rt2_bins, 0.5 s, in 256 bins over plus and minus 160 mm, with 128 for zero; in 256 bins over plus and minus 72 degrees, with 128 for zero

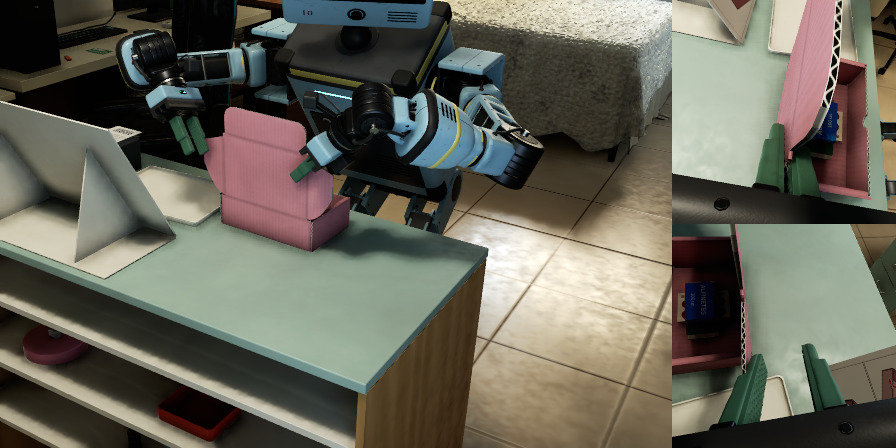R 603 -100 162, 23 63 -74, 96 -2 29, 33. L 583 124 154, -2 -69 -72, -100 3 0, 3. Base. Camera 1739 851 726, -78 -44 -44, -50 86 3

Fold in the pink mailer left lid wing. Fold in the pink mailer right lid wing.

0 107 147 126 134 146 130 147 128 128 125 128 128 128 254 128 128 128
